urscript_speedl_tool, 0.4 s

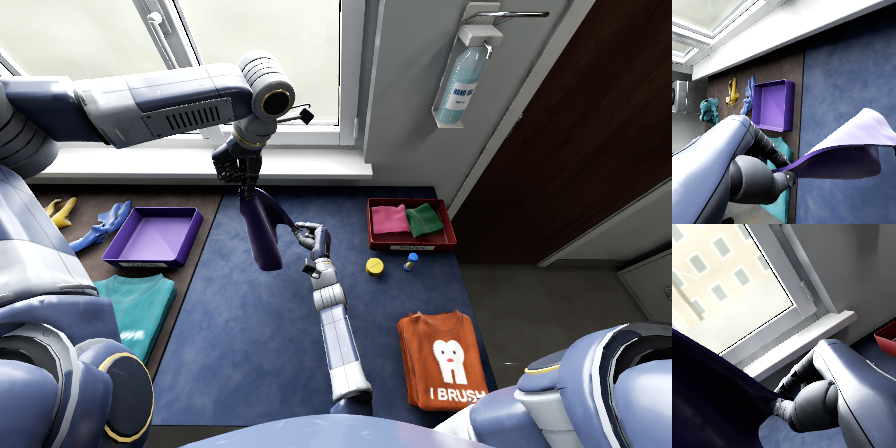R -110 570 393, -76 24 60, 57 -20 80, 0, tips 15 39 125, 16 54 126, 6 45 63, -10 43 56, -22 42 51. L -191 387 357, -9 89 -44, 73 -25 -64, 0, tips 15 -44 124, 17 -54 126, 6 -45 63, -10 -43 56, -22 -42 51. Base. Head 0 54. Camera 754, 0 81 58, 100 0 0

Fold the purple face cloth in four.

speedl(in_tool([0.000, 0.000, -0.007, 0.01, -0.02, -0.01]), a=5) # right
rq_move(255) # right
set_thumb([0.000, 0.000, 0.000]) # right
set_index([0.000, 0.000, 0.000]) # right
set_middle([0.000, 0.000, 0.000]) # right
set_ring([0.000, 0.000, 0.000]) # right
set_little([0.000, 0.000, 0.000]) # right
speedl(in_tool([-0.002, -0.001, 0.002, 0.01, 0.01, 0.01]), a=5) # left
rq_move(254) # left
set_thumb([0.000, 0.000, 0.000]) # left
set_index([0.000, 0.000, 0.000]) # left
set_middle([0.000, 0.000, 0.000]) # left
set_ring([0.000, 0.000, 0.000]) # left
set_little([0.000, 0.000, 0.000]) # left
set_base([0.000, 0.000, 0.000])
set_head([0.00, 0.00])
